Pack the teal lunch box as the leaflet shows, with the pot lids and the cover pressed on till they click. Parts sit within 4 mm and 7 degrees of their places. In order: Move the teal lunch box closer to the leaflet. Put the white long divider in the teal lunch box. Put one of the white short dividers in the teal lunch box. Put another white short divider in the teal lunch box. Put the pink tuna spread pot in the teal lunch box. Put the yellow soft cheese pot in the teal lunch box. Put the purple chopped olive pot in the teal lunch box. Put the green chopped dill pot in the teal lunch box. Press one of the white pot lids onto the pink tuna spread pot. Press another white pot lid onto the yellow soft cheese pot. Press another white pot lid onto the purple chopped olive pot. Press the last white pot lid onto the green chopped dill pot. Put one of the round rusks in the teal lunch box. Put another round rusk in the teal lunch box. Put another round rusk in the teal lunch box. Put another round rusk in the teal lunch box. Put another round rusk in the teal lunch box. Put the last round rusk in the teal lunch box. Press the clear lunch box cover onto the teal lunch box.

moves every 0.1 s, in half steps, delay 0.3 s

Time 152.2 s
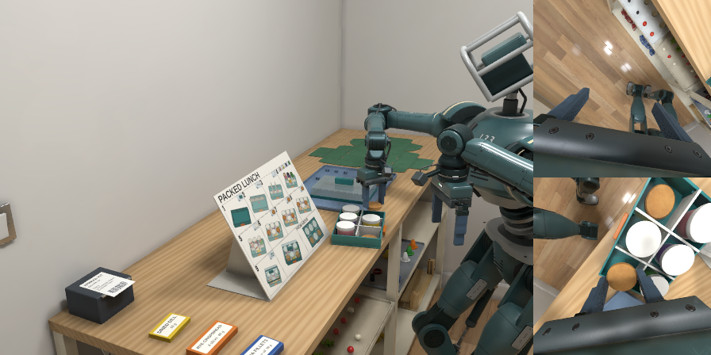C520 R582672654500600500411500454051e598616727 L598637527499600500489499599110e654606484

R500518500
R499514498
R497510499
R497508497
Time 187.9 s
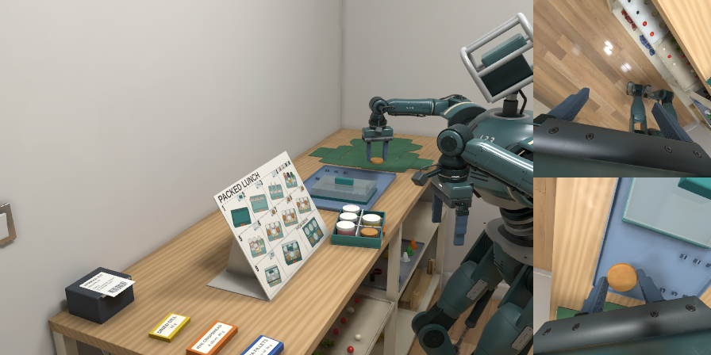C520 R602665750500600501400500492051e676615749 L598637527499600500489500599110e654606484

R445500401500488500500
R453500398498488501500
R461500393498486501500
R471500389498486501500
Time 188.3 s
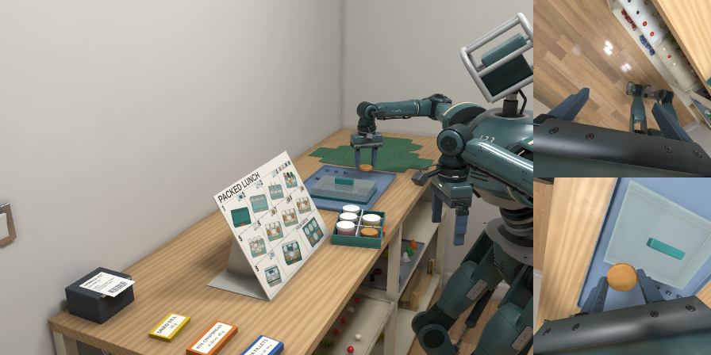C520 R586665728500600501402500482051e659614752 L598637527499600500489500599110e654606484

R481500387498486501500
R489500387499488503500
R498500387501488502500e415496473 Le500502500
R504500387500488500500
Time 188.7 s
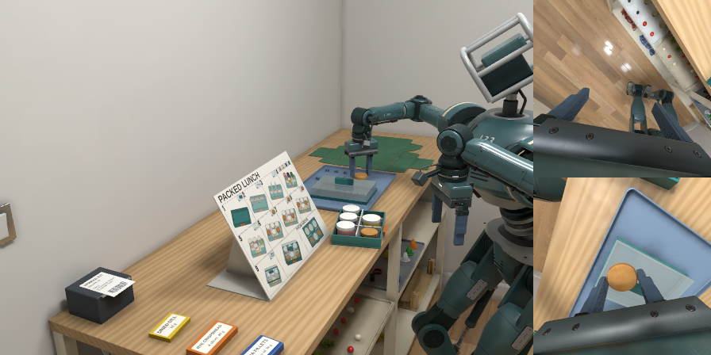C520 R579665707501600500404501473051e640615750 L598637527499600500489500599110e654606484

R508498386498488501500
R512502386498488501500
R513504388498486501500e412496437
R511508393498488501500e417498433
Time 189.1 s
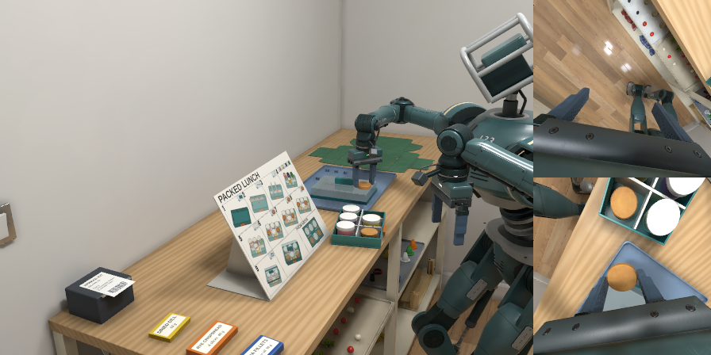C520 R579665683500600501407500464051e621614744 L598636527499600500489500599110e654606484

R508524424498492501500e444506449
R504540460
R501530487
hold
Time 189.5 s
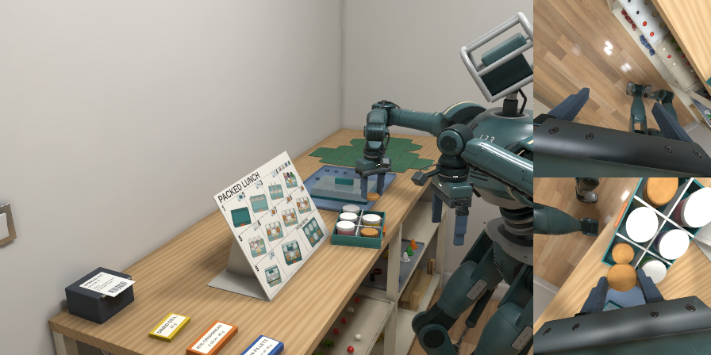C520 R581666659500600500410500456051e602614731 L598636527499600500489500599110e654606484

R500502500
hold
R500502500
R500514500
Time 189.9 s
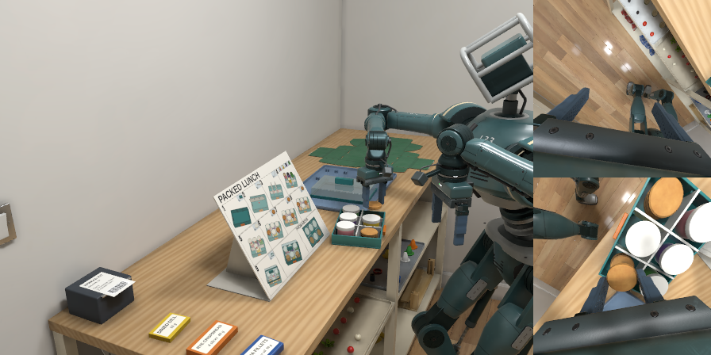C520 R582672654500600500411500455051e598616727 L598636527499600500489500599110e654606484

R502526499
R502528499
R502524499
R499520498
R499516498
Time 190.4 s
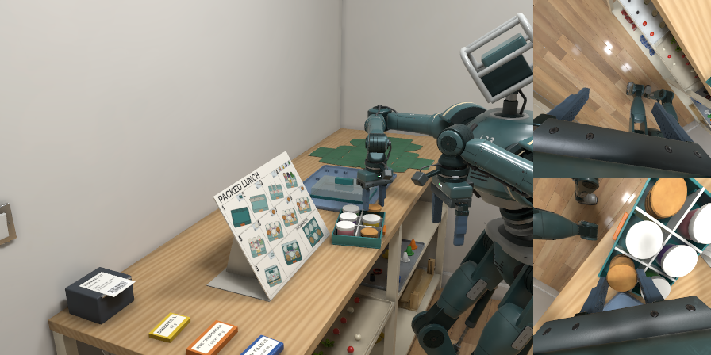C520 R582674654500600500411500455051e598618727 L598637527499600500489499599110e654606484

R500512500
R498508501
R497504499
hold
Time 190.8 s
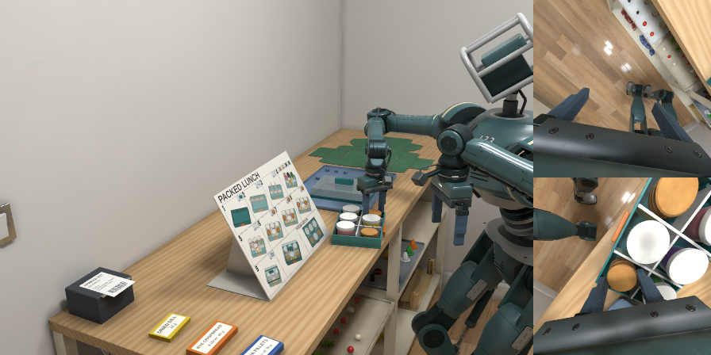C520 R582679654500600500411500455051e598620727 L598637527499600500489499599110e654606484

hold
hold
R500502500500500500503
hold
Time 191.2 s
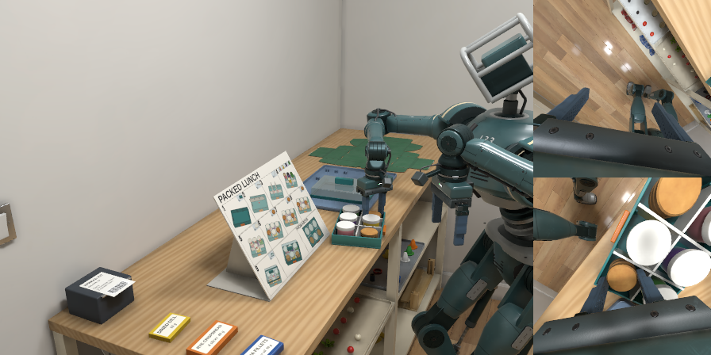C520 R582680654500600500411500455051e598620727 L598637527499600500489499599110e654606484

R500488500
R500466500
R498446511500498500500
R493436533500492500500
R486446559502484499500
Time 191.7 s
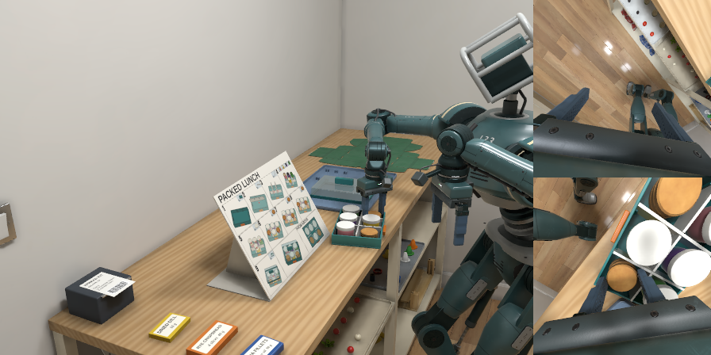C520 R582679654500600500411500455054e598620727 L598637527499600500489499599110e654606484

R481472584501476497500
R478492600501472497482
R478498605502470499500
R478498605502470499500
